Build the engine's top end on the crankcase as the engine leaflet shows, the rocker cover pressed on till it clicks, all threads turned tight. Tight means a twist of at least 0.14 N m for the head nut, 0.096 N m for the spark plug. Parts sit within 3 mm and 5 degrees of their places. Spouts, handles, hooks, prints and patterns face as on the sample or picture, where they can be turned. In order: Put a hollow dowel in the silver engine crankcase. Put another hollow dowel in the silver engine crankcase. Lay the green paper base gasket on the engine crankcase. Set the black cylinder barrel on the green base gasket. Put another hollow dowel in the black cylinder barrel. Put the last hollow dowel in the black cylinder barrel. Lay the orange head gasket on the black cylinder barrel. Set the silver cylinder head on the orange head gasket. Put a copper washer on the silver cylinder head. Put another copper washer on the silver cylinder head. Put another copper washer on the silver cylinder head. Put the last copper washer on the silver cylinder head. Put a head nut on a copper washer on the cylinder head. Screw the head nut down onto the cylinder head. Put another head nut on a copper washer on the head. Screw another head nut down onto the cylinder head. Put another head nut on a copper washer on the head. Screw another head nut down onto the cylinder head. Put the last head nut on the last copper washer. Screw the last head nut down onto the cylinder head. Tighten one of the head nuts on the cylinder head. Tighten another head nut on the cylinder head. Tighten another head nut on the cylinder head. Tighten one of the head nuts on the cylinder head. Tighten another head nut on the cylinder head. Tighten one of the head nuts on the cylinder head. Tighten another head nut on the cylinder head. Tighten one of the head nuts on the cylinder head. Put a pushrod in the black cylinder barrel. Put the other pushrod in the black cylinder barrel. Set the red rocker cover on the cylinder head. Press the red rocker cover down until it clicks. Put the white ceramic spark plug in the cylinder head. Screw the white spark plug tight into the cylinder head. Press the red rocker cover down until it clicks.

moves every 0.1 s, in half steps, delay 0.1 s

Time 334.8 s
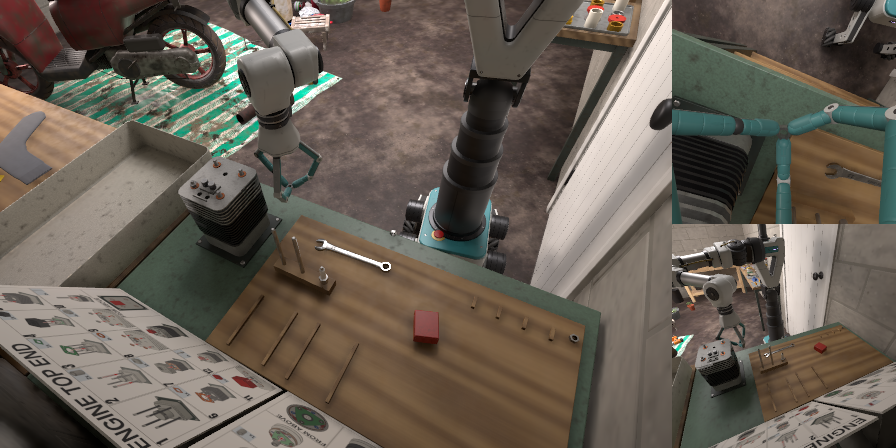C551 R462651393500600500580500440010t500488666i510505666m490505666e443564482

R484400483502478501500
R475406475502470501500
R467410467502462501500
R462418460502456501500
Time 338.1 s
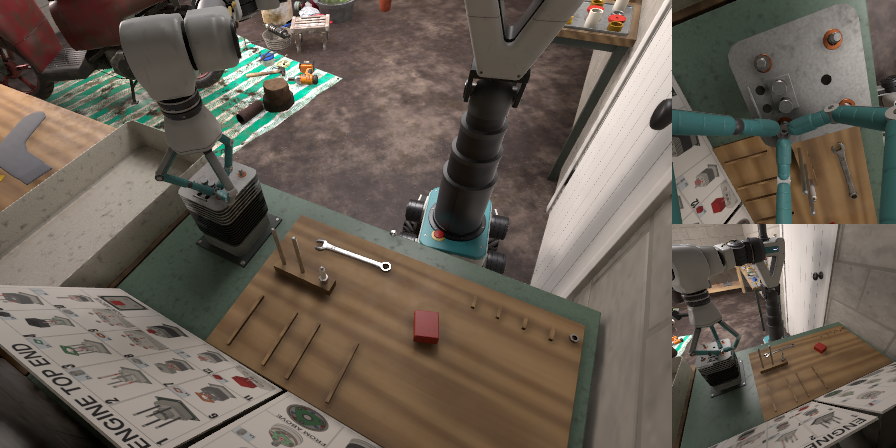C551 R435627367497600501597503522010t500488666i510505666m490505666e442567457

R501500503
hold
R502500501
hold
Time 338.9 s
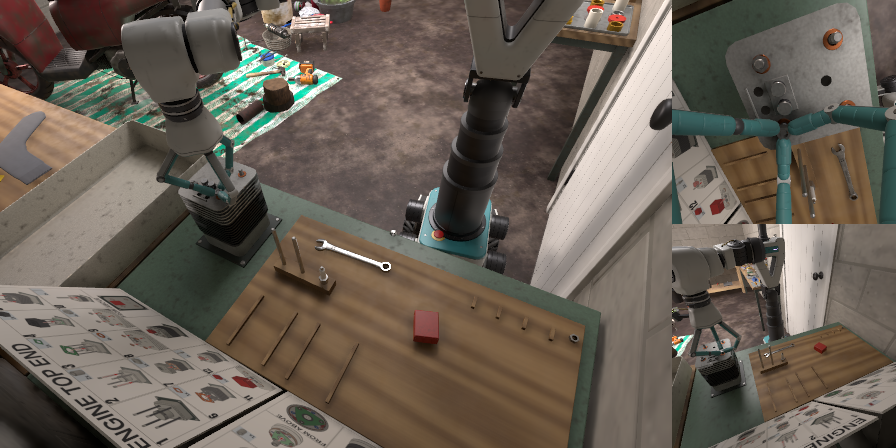C551 R435628367497600501597502522010t500488666i510505666m490505666e442568457

Rt500499500i500501500m499500500
Rt500498500i501501500m499501500
R502498501500500500500m498501500
Ri501501500
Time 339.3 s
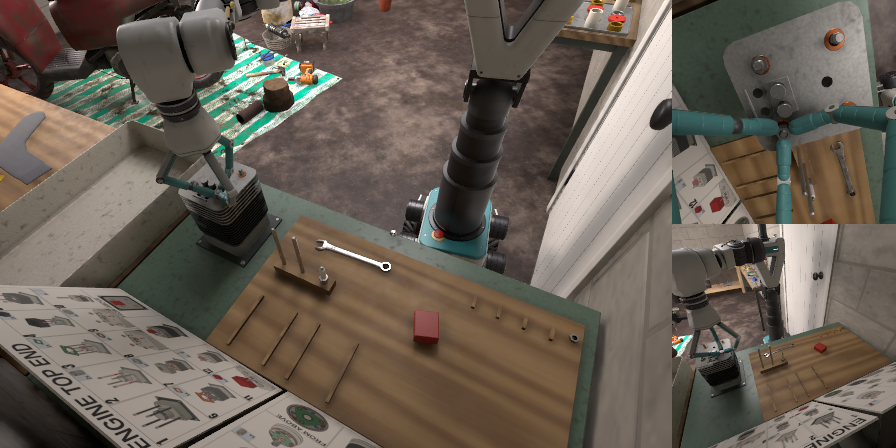C551 R435628367500600500597500522013t500487666i511506667m489506667e441568458

hold
R504496502t500499501i502501500m499501500
R504494502m499501500
Rt500499501
hold
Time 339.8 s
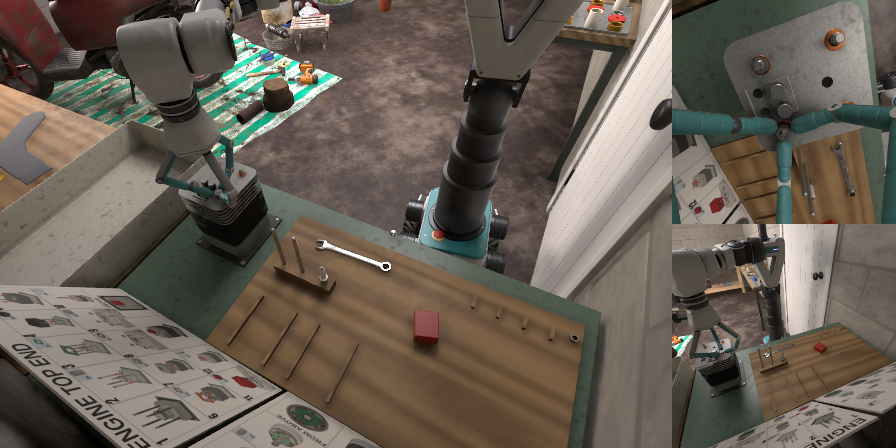C551 R435628367500600500597500522017t500486667i513507667m487507667e441568458

hold
R504498502500488500500
R504498500500474500500e500496500
R504498500500460500500
R504496500500454500500
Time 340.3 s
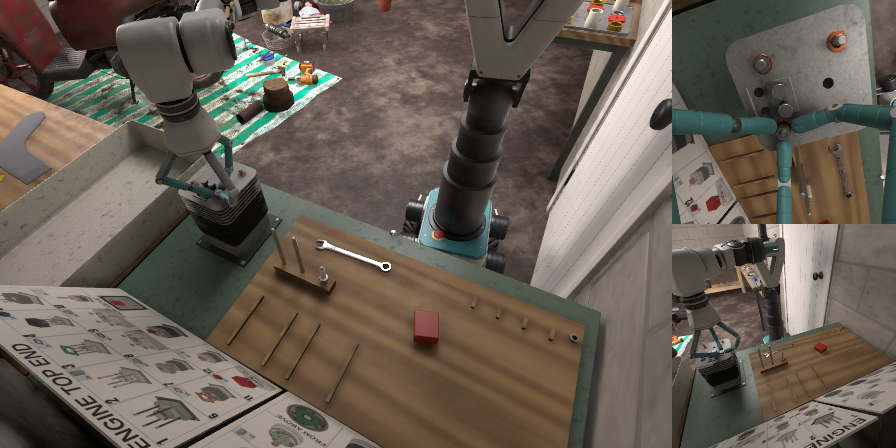C551 R435628367500600500596500528017t500485667i513507667m487508667e442568458

R504496502500450500500
R504496500500450500500
R504496500500452500500
R506498501500458500500
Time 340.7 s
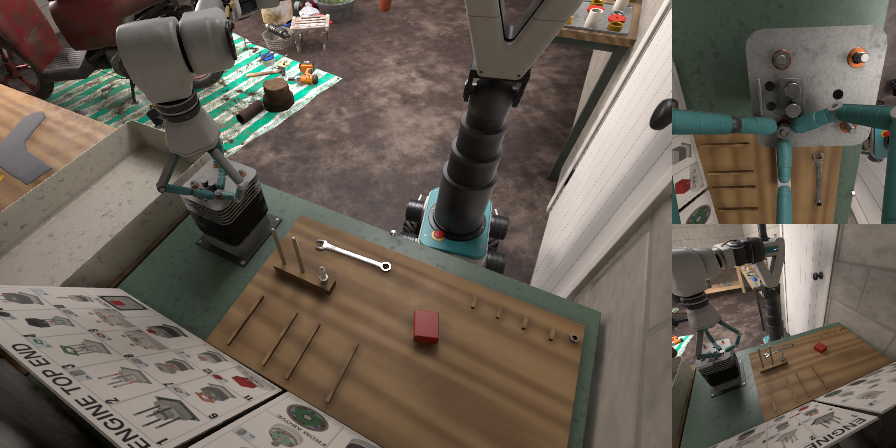C551 R435628367500600500585500552017t500485667i513507667m487508667e441567458

R504498502500470500500
R504498502
hold
hold
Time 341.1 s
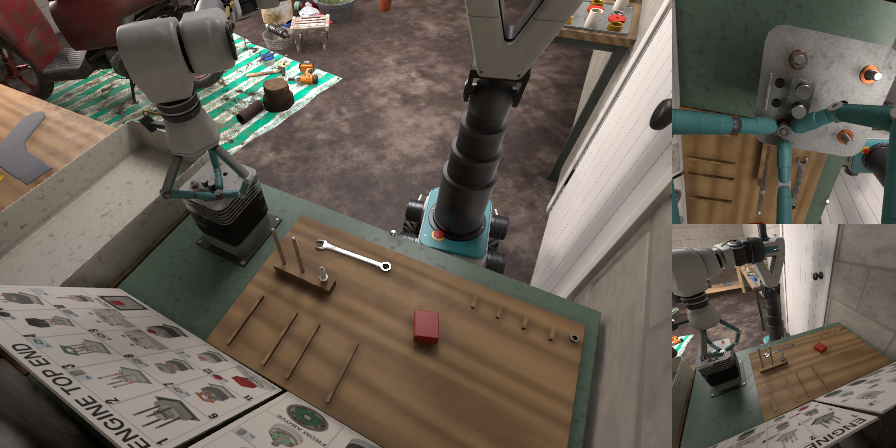C551 R435628367500600500574500568017t500485667i513507667m487508667e442567458

hold
R504496502500496500500t500502500i498499500m502499500
R504496502500500500500t500504500i496498500m504498500
R504496502500536500500t500504500
R503498499499580502500t500499500i501500500m504497500
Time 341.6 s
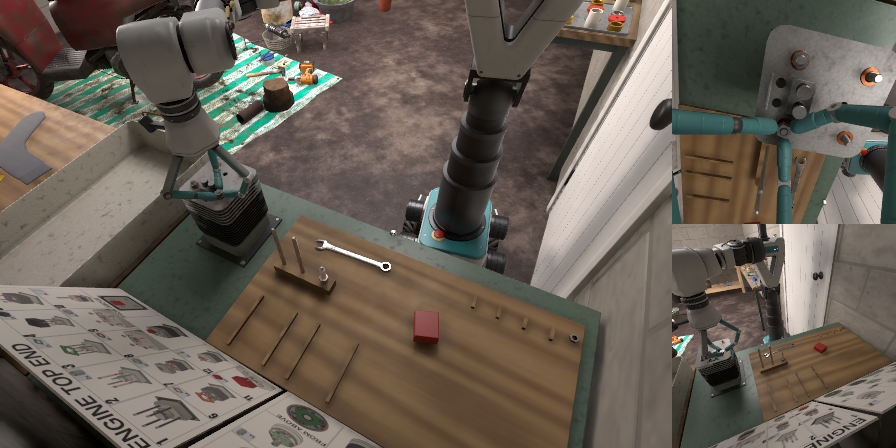C551 R435628367500600500573500569014t500486667i512507667m489507667e442567458

R503498499500614500500t500504497i495497497m504497497e500500500
R503498499500628500500t500510494i489494493m508495494
R500496500500630500500t500514492i485492491m511494492
R502496501500624500500t500509495i490494494m508495495
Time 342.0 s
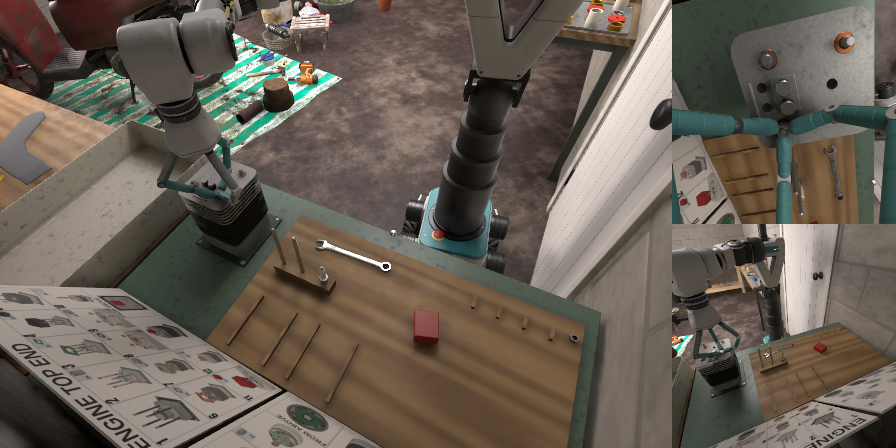C551 R435628366500600500597500524009t500488666i510506667m493504666e441567458

R502496501500592500500t500502499i497498498m503498499
R504496502500550500500t500498501i501500501m499500501
R504496502499484502500t500497500i502501500m498500500
R505496503499426502500t500497500i502501500m498501500
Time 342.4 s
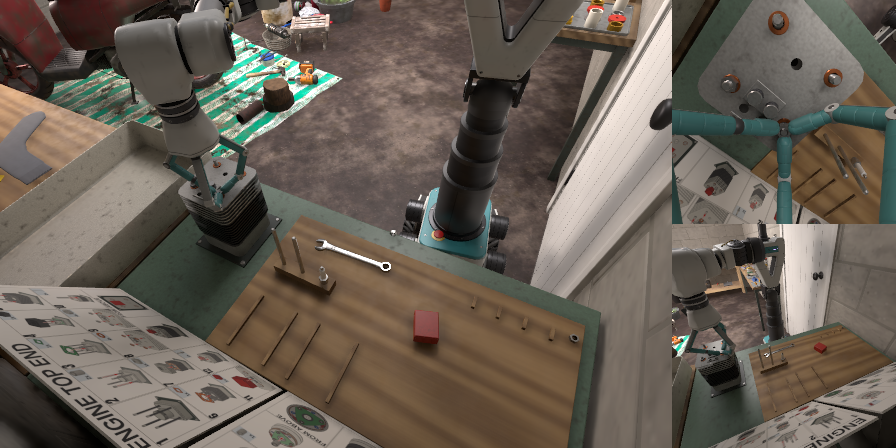C551 R435628366500600500595500469010t500488667i511506667m492505666e442568458

R505496503499388502500e499494502
R504496502500370500500
R504496502502368501500
R504498502502376501500t500502501i498499501m501499501
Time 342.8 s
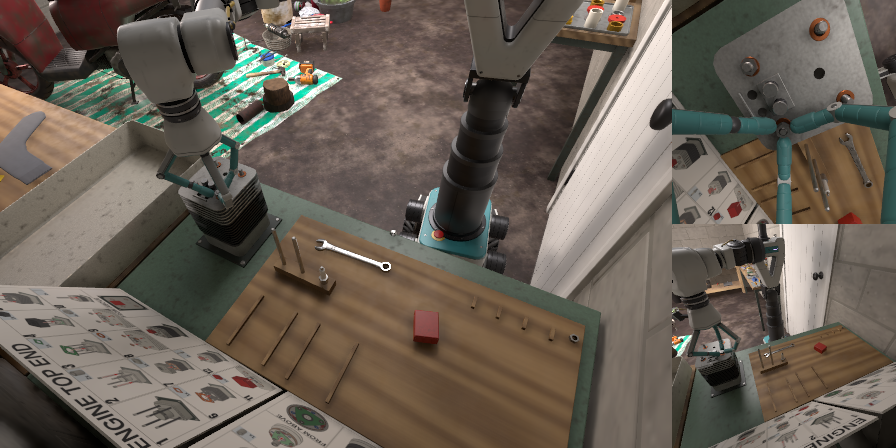C551 R435628366500600500598500517015t500485667i513507667m490506666e441567458

R504498502500408500500t500504501i496498501m502498501
R504496502500452500500t500504501
R504496502500516500500t500501500i500501499
R503498499500574500500t500504497i494497496m505498497
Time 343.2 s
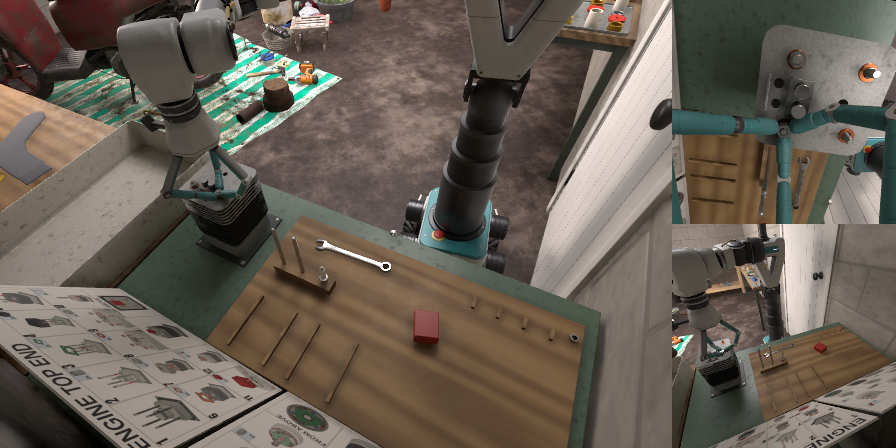C551 R435628367500600500574500567011t500487668i511506668m491505668e441567458

R503498499500612500500t500508494i490494493m510495494
R502498501500630500500t500509494i489493493m510494493e500498500
R502496501499632502500i489493494
R502496501499624502500t500507496i491495495m508496495
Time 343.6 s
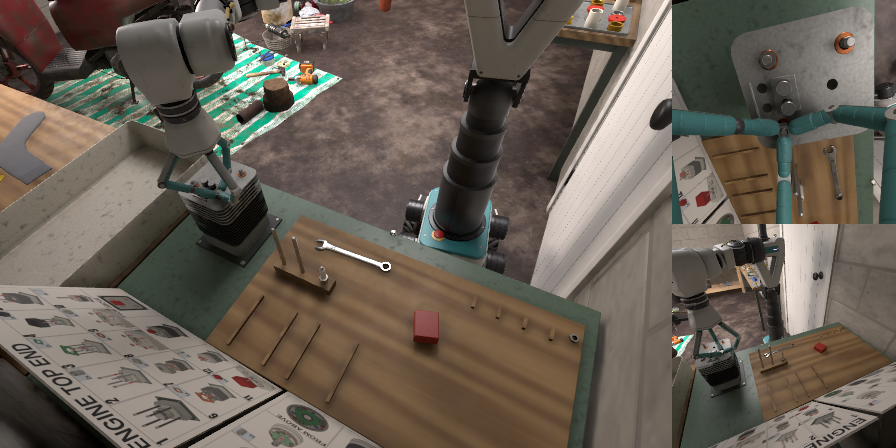C551 R435628366500600500597500524009t500488666i510506667m493504667e442568458

R502496501499592502500t500502499i497498499m503499499
R502496501500548500500t500499500i501500500m500501500
R504496502500484500500t500499500i502501500m499501500
R504496502500426500500t500498500i502501500m498501500
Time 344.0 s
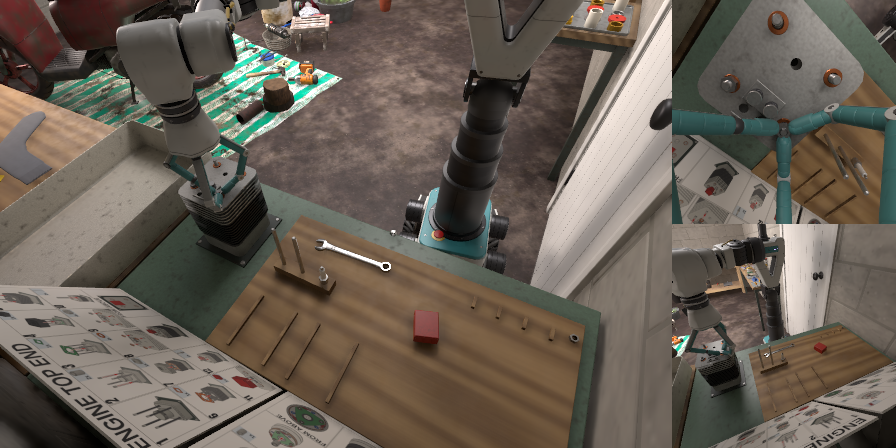C551 R435628366500600500595500469010t500488667i511506667m492505667e442567458

R505496503500388500500t500498500i502501500m498501500
R505496503500370500500
R505498503500368500500e499494502
R504498502500376500500t500502500i497499500m502499500
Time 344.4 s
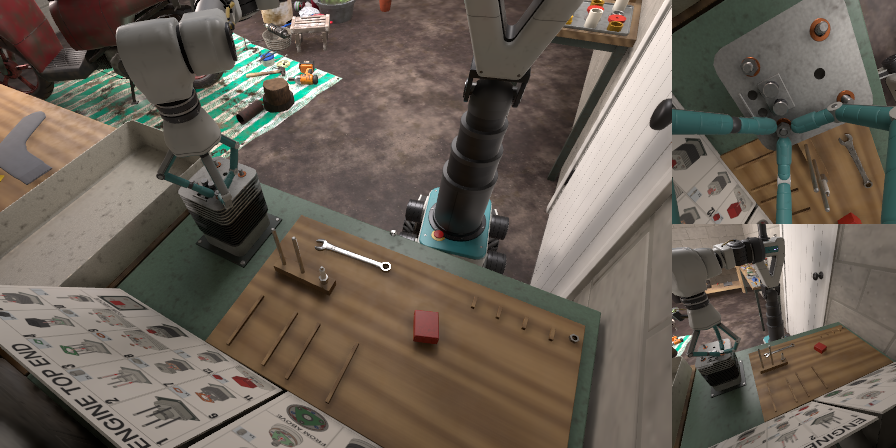C551 R435628367500600500598500517015t500485667i513507667m490506667e442568458

R504496502499408502500t500504500i496498500m503498500
R504496502499452502500t500504500i496498500
R502496501500516500500t500500501i499499499m500500501
R502498501500574500500t500504497i494496496m505497497
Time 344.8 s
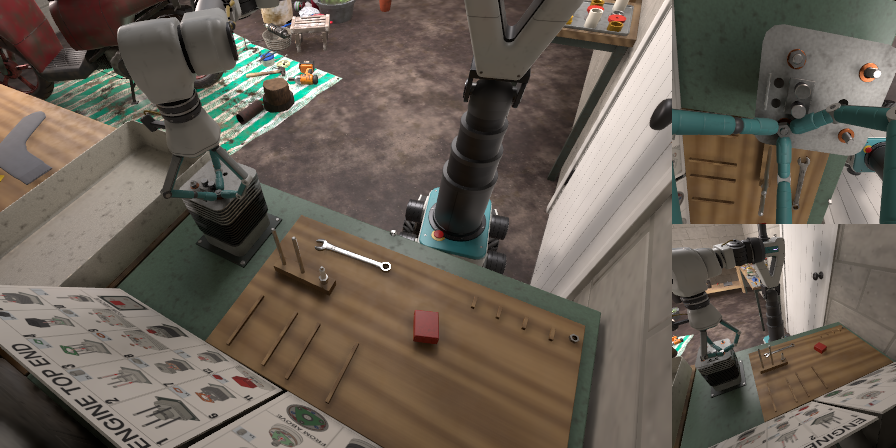C551 R435628367500600500574500567011t500487667i511507668m492505667e441567458

R503498499500612500500t500509494i489493493m510494493
R503498499500630500500
R500496500500632500500m510494493
R502496501500624500500t500506496i492495495m508496495
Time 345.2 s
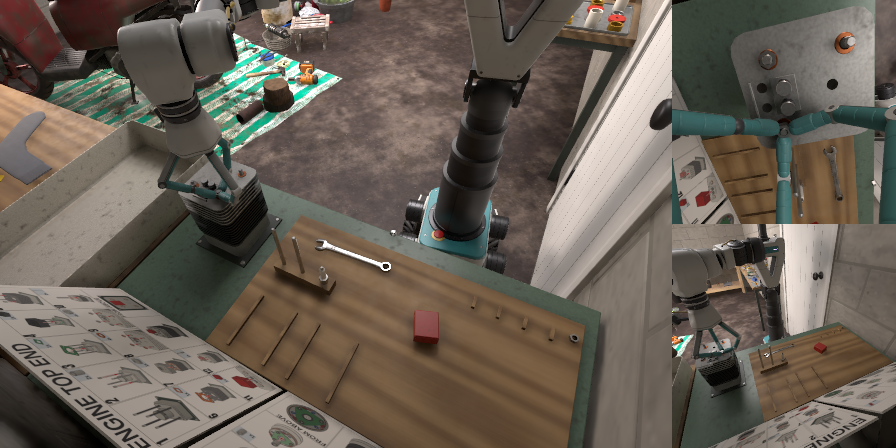C551 R435628366500600500597500524009t500488666i510506667m492504667e442567458

R502496501500592500500t500502499i497498499m503499499
R502496501500550500500t500499500i501500500m500501500e500496500
R504496502500484500500t500499500i501501500m499501500
R504496502499426502500t500498500i502501500m498501500
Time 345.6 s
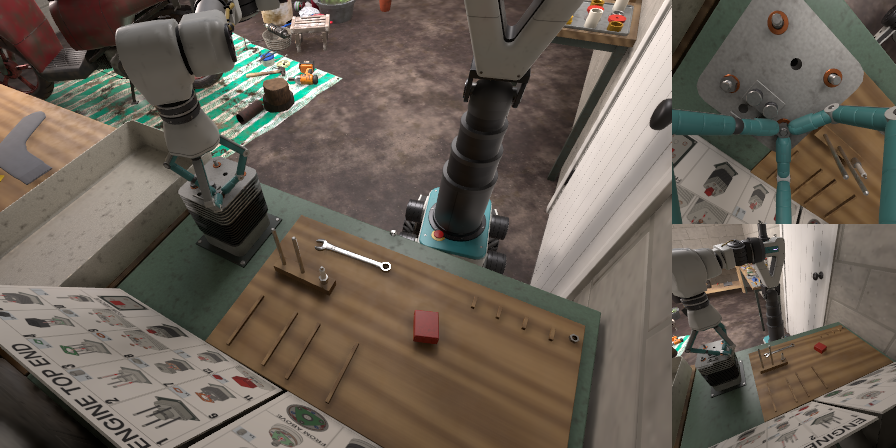C551 R435628366500600500595500469010t500487666i511506667m492504667e442568458

R505496503499386502500t500498500i502501500
R505496503500370500500
R505496503500370500500
R504498502500378500500
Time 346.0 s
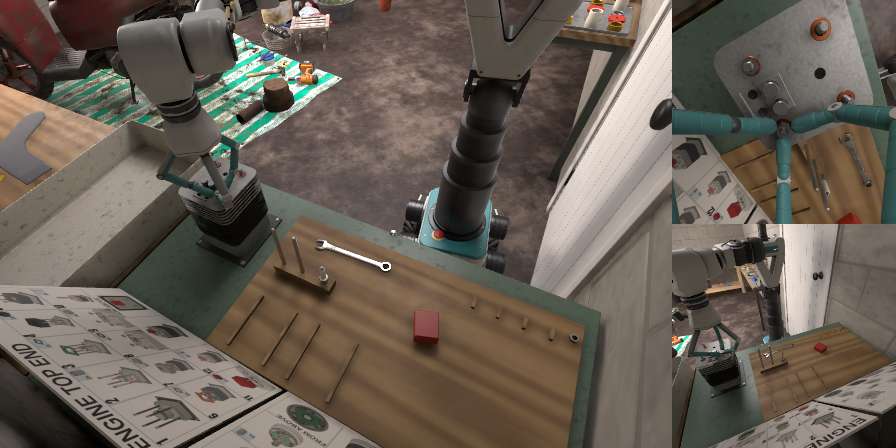C551 R435628366500600500598500518015t500485667i513508668m490505667e442567458

R504498502500412500500m497502500
hold
Rt500500501
R504496502499494502500
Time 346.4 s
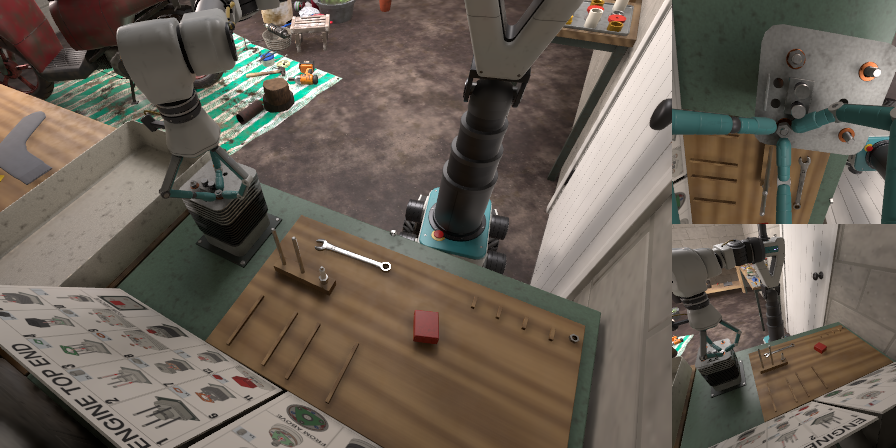C551 R435628367500600500575500566017t500485667i513508668m488507667e442568458

hold
hold
hold
R502498501500496500500t500505500i496497500m504498500
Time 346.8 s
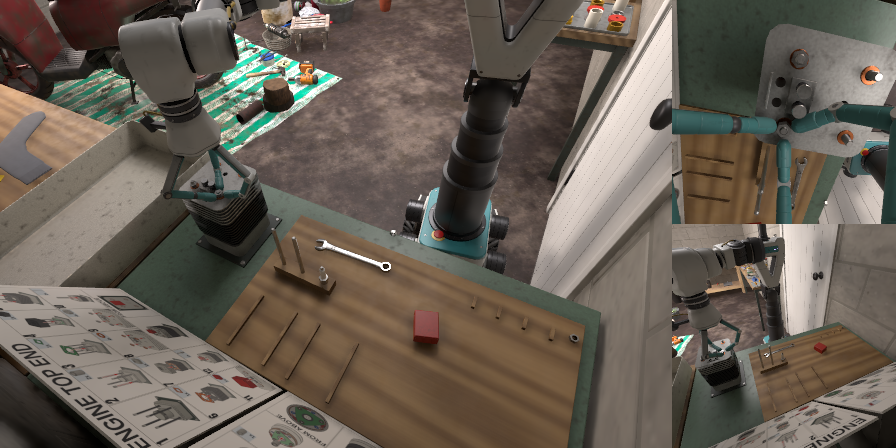C551 R436628367500600500573501568018t500485668i513508668m487507667e442568458

R502498501500500500500
R502498501500536500500t500505500i495497500m504498500e499494497
R502496501500580500500t500502498i497499498m502499499
R503496499500614500500t500507495i491495494m506496496
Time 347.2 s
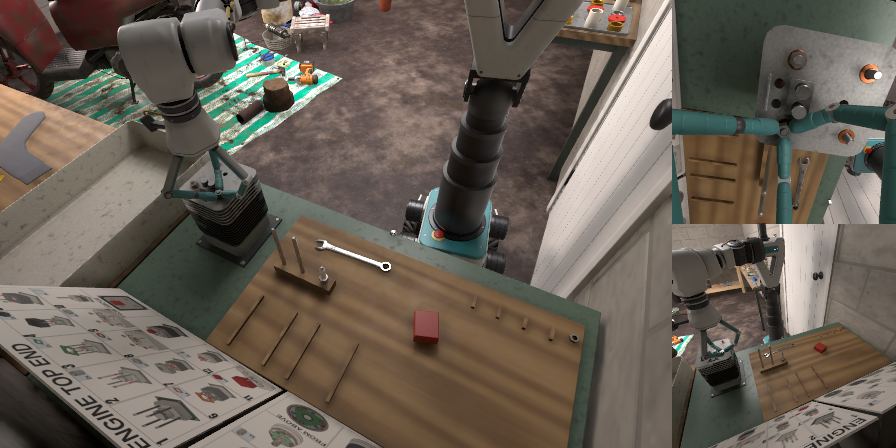C551 R435628367500600500579500562011t500488668i511506669m491505667e442567458

R503498499500628500500t500511492i486492490m511493492
R503496499500630500500t500512492i485491490m512493492
R502496501500624500500t500509495i489494494m509495495
R504494502500592500500t500503499i497498499m503499499
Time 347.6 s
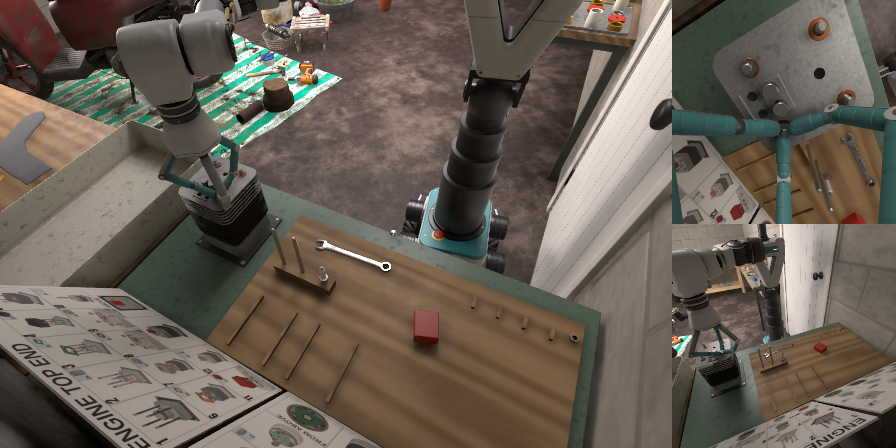C551 R435628366500600500600500497008t500489666i510506667m492504666e442567458

R504496500500550500500t500499501i501500501m500501501
R504496500500484500500t500498500i502500500m499501500
R504496500500426500500t500498500i502501500m498501500e500496500
R505496503499388502500t500498499i502501499m498501499
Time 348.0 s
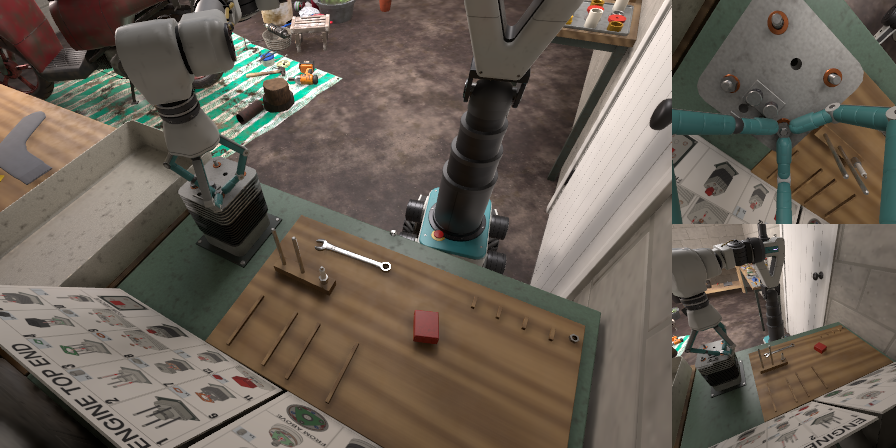C551 R435628366500600500597500476012t500487667i512506668m491505667e442568458

R505496503499372502500m498501500
R504498505499368502500
R503498504502376501500t500502500i498499500m501499501
R503498504502408501500t500504501i496498500m503498501
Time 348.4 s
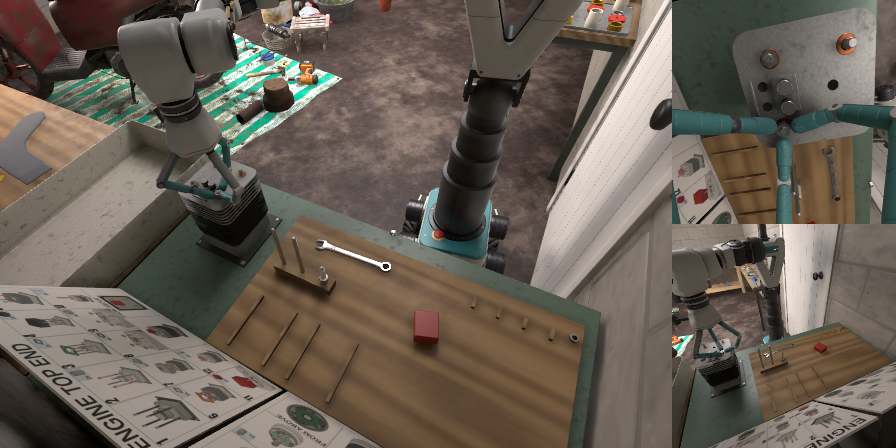C551 R435628366500600500590500543016t500485667i513507667m489506666e442567458

R504498502500452500500
R504496502500516500500t500499500i499500500m501500500
R503498499500574500500t500504496i495497496m505498496e500498500
R503498499500612500500t500509493i489493493m510495493
